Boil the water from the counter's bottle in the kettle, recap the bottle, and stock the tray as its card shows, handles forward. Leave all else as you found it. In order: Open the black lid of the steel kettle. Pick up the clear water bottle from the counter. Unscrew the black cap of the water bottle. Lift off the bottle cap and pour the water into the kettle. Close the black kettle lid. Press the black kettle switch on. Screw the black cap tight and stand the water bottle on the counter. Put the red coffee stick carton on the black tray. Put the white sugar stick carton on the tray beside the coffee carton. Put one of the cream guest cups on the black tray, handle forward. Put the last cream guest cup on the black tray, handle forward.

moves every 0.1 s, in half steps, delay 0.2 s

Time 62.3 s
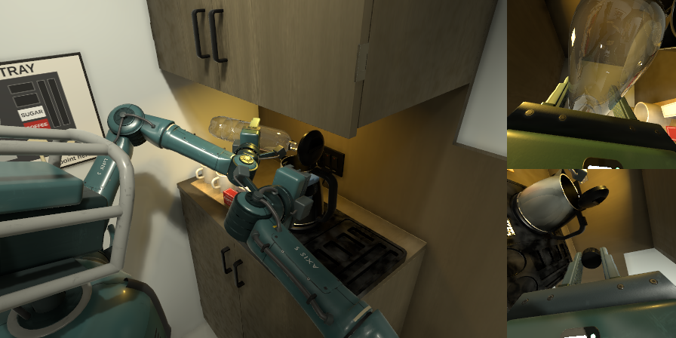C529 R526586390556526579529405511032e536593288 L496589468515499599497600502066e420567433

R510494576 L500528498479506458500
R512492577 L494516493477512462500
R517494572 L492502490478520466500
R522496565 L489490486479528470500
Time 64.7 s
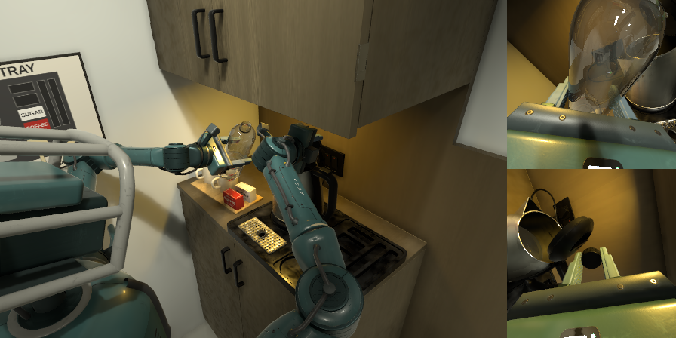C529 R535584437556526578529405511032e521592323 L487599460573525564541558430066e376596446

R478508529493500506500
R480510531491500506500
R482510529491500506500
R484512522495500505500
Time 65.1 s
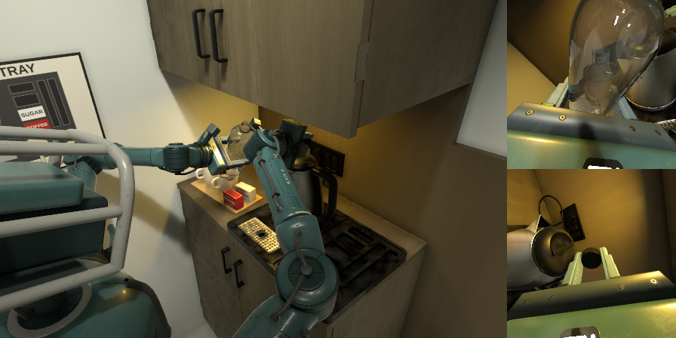C529 R530586444555532577533407516032e515591330 L487599460573525564541558430066e376596446

R489516515497500503500
R495520507
R500518502
R500516500
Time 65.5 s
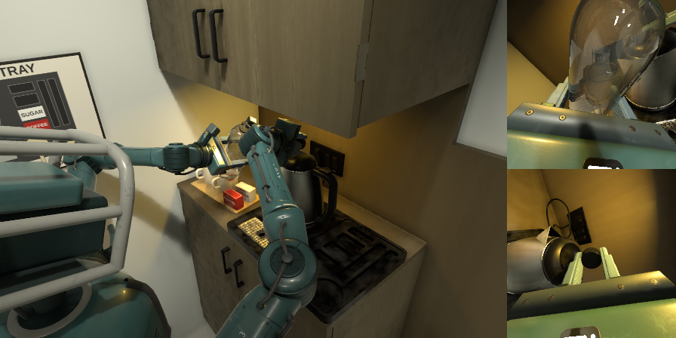C529 R528589448554537575535408520032e509591336 L487599460573525563541558430066e376596446

R500514500
R500516500
R500518500
R502516500
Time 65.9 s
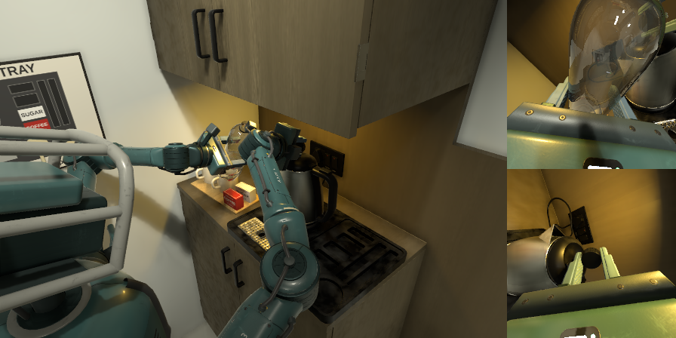C529 R528591448555536576535408519032e510593336 L487599460573525564541558430066e376596446

R502518500497500503500
hold
hold
hold
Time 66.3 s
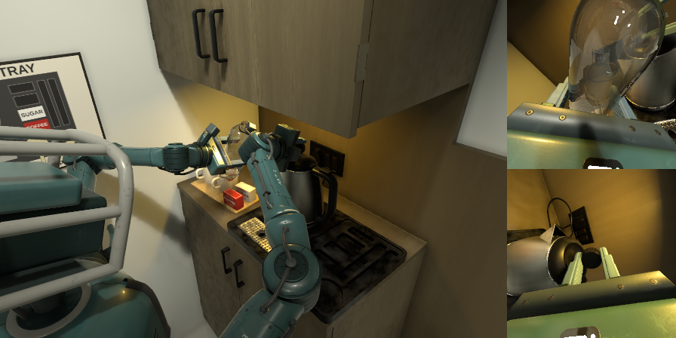C529 R527592448555535576534408518032e510593335 L487599459573525564541558430066e376596446

hold
hold
R502514500
R502500500
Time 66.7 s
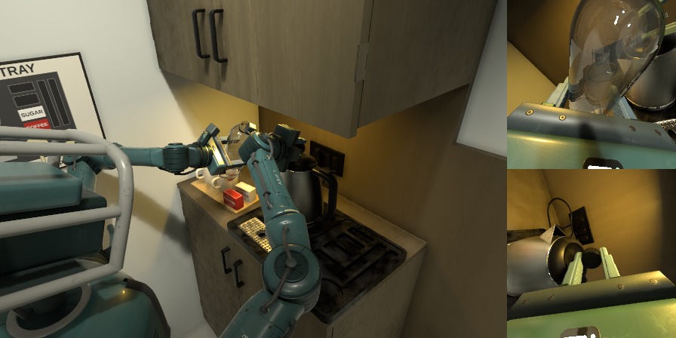C529 R527592448554535576534408518032e510594335 L487599459573525564541558430066e376596446

R505484497e494482499
R515476484e507480486
R526478470
R538490459
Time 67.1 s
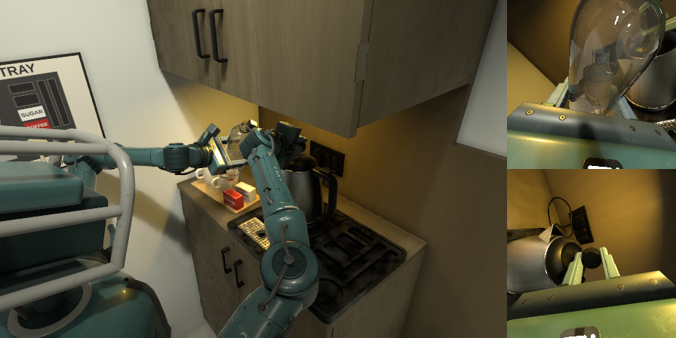C529 R528591448554537575535409520032e509592336 L487599460573525564541558430066e376596446

R545498453
R546500449
R544500450
R539504455
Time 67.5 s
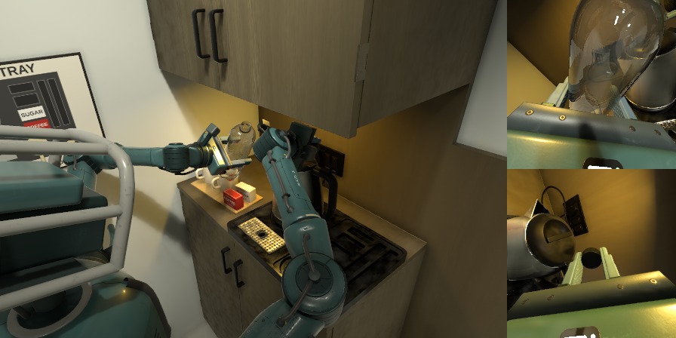C529 R537587438554537575535409520032e517591328 L487599460573525563541558430066e376596446

R533510464
R520514479
R509518492
R502520498
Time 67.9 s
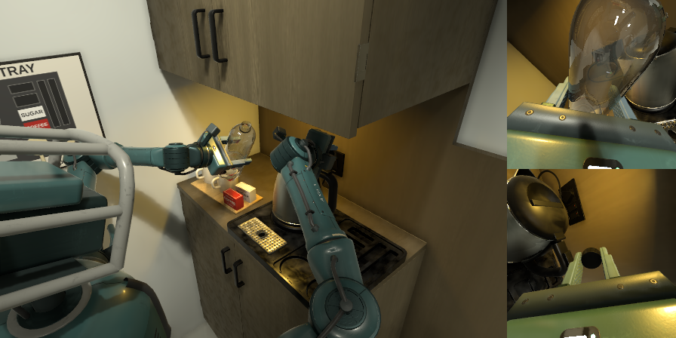C529 R544588430554537575535409520032e525593319 L487599460573525563541558430066e376596446

R502520500
R500516500e503500493
R500516500e502500498
hold
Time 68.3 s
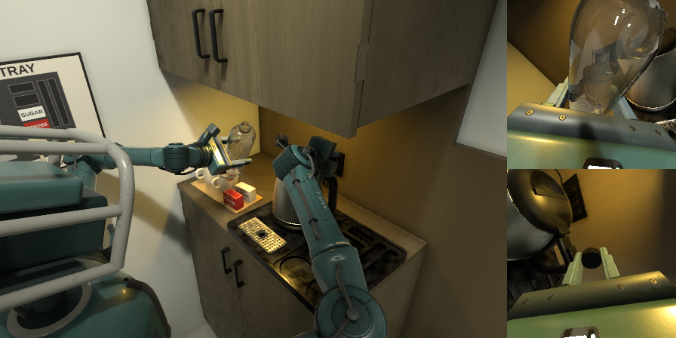C529 R545592429554537575535408520032e527596317 L487599460573525563541558430066e376596446

hold
hold
R498488500 L505502487500508502500
R495472497495496497500 L514506468503518505500
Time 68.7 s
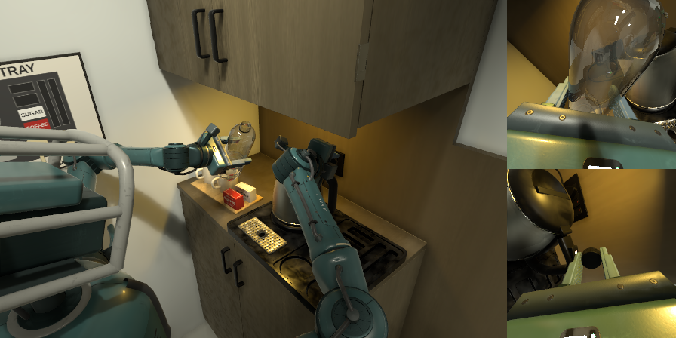C529 R545593429554536576535408519032e527596317 L487599460573525564541558430066e376596446

R480464484485488487500 L521510444508530507500
R464470467474478475500 L527514425510540510500e497494497
R448482450465468462500 L531514414512544510500
R443496435460460455500 L532514411514546507500
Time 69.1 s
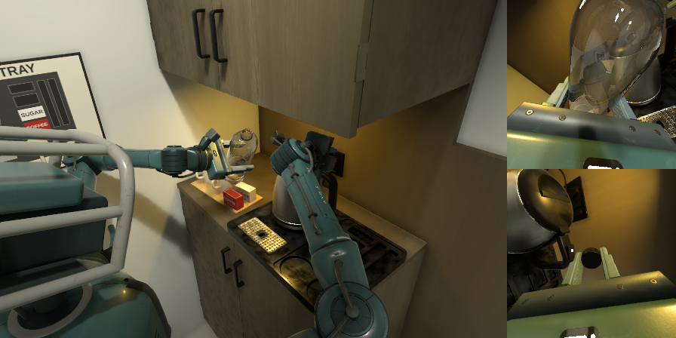C529 R542588426552539576527408528032e526592316 L491601451582526552527562427066e376597446

R449512423457456452500 L530516412513546505500
R459526413457454452500 L529514414513546503500
R466536401459452452500e524490403 L528514412515546503500
R471540396461450451500 L526512419515544501500
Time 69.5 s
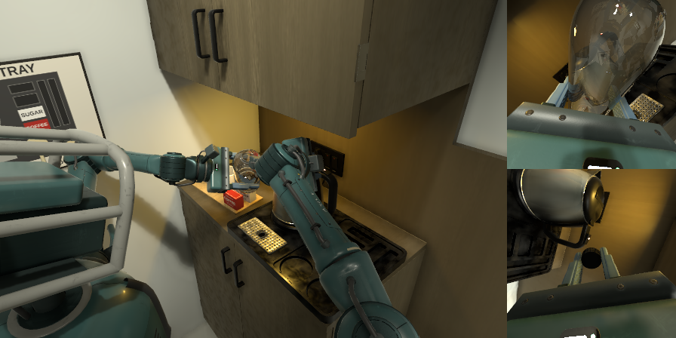C529 R532587414546544577490416554032e530587304 L497603434592526528502570429066e377595446

R469536404463448451500 L516508450508528500500
R463526416465448450500
R453506434469446449500 L500500500
R443486455471446449500
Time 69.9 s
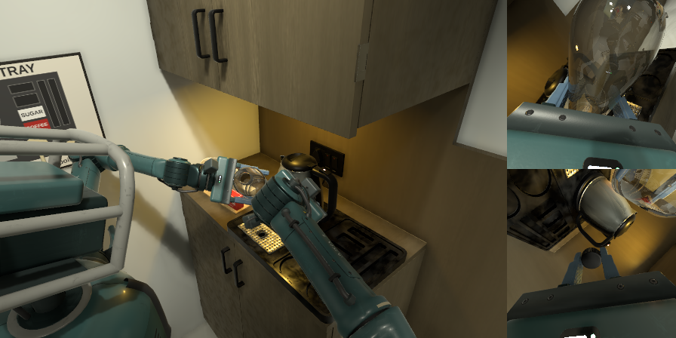C529 R525595393536551578441447561032e535586283 L502605418597526503481576438066e380594447

R434468477471446451500
R425452496471444451500
R419436511473442451500
R416430520477442452500e465442548
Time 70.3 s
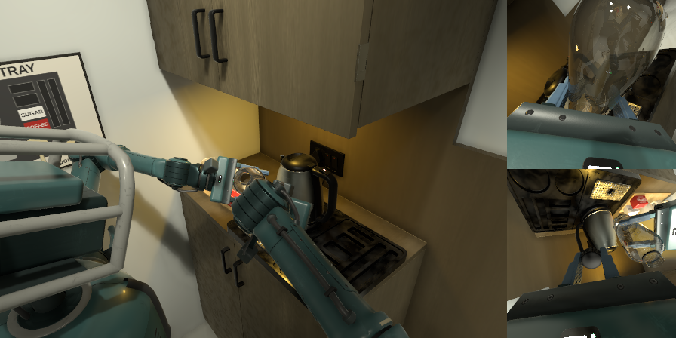C529 R511592382524558578406494534032e533581275 L502606418597526502481576438066e380594447

R423440523483448457500 Le500494498
R438454524488456464500
R467482526493474479500
R491506524498490492500
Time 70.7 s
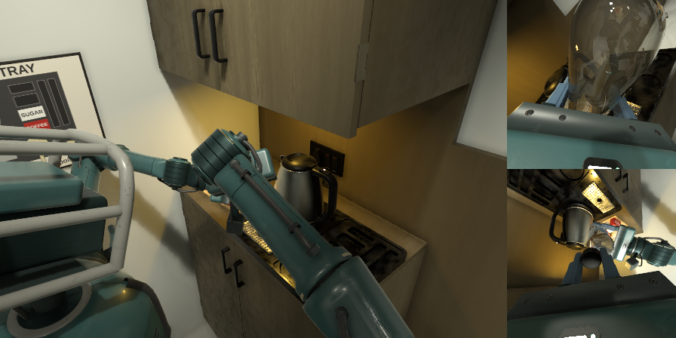C529 R495580385516563576404527498032e526570285 L502606418597526503481576438066e380593447

R502514518500498498500
R500508510
R499502504
R500500502
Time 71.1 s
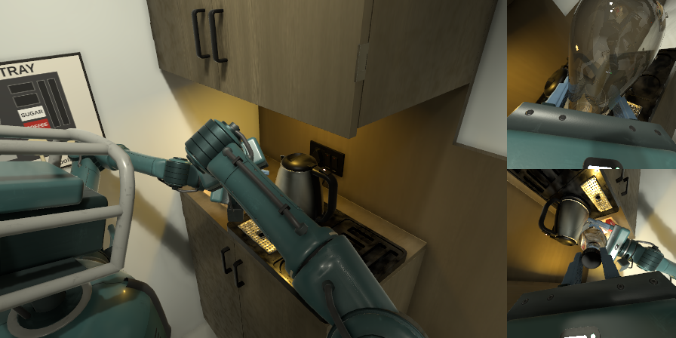C529 R491579390513564576408536485032e525568291 L502606418597526503481576438066e380593446

R502500502
hold
hold
hold
